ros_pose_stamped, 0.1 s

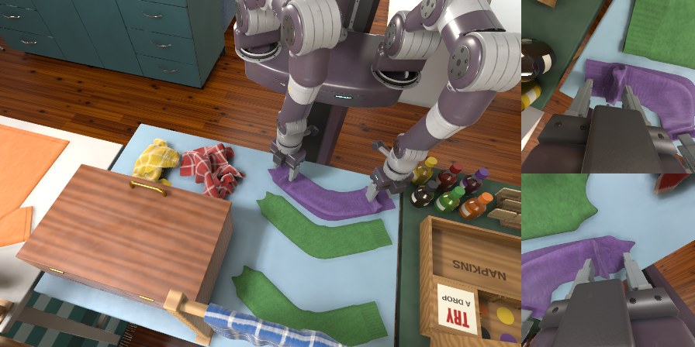R 264 -43 834, 0 0 -100, -49 -87 0, 55. L 274 249 839, 1 0 -100, 47 -88 0, 55. Base. Camera 816 18 1657, -53 -13 -84, -26 96 1
right_pose: {position: {x: 0.2638, y: -0.0428, z: 0.8343}, orientation: {x: -0.967, y: 0.255, z: 0.000, w: 0.000}}
right_gripper: {position: 0.0548}
left_pose: {position: {x: 0.2738, y: 0.2488, z: 0.8393}, orientation: {x: 0.971, y: 0.240, z: 0.005, w: 0.001}}
left_gripper: {position: 0.0551}
base: {forward: 0.0000, left: 0.0000, turn_left: 0.000}

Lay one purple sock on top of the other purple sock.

right_pose: {position: {x: 0.2651, y: -0.0389, z: 0.8346}, orientation: {x: -0.967, y: 0.255, z: 0.000, w: 0.000}}
right_gripper: {position: 0.0188}
left_pose: {position: {x: 0.2751, y: 0.2460, z: 0.8394}, orientation: {x: 0.971, y: 0.240, z: 0.004, w: 0.002}}
left_gripper: {position: 0.0201}
